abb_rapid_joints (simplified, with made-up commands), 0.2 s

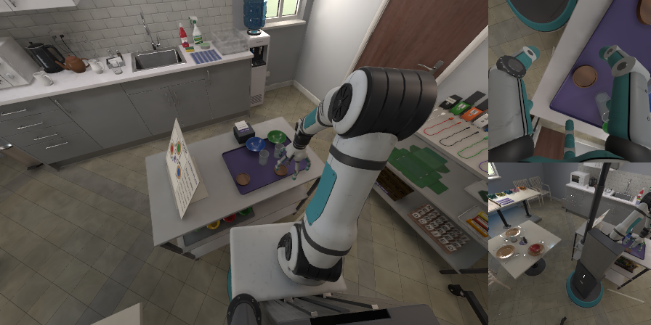R joints 15 20 122 0 39 -10, 483 -109 252, -1 0 -100, 100 -9 -1, 145, tips 0 -81 147, 76 -25 147, 47 65 147, -48 65 147, -76 -25 147. Torso joints 751. Base. Head -5 54. Camera 15 180 947, 58 -5 -81, -9 -100 0
MoveAbsJ [14.6,19.8,121.8,0.2,38.8,-9.8], v10, fine, tool0;
g_MoveTo 145.3;
Set_thumb [0.0,-81.1,146.6];
Set_index [76.4,-25.3,146.9];
Set_middle [47.1,64.8,146.7];
Set_ring [-47.6,65.4,146.6];
Set_little [-76.4,-24.8,146.9];
Set_torso [751.3];
Set_base [0.0,0.0,0.0];
Set_head [-5.0,54.0];

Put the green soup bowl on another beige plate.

MoveAbsJ [13.1,25.8,112.3,0.1,41.8,-5.7], v300, fine, tool0;
g_MoveTo 145.2;
Set_thumb [0.0,-81.0,146.7];
Set_index [76.4,-25.4,146.9];
Set_middle [47.2,64.3,146.6];
Set_ring [-47.5,65.5,146.6];
Set_little [-75.7,-24.7,146.8];
Set_base [-0.1,0.1,0.0];
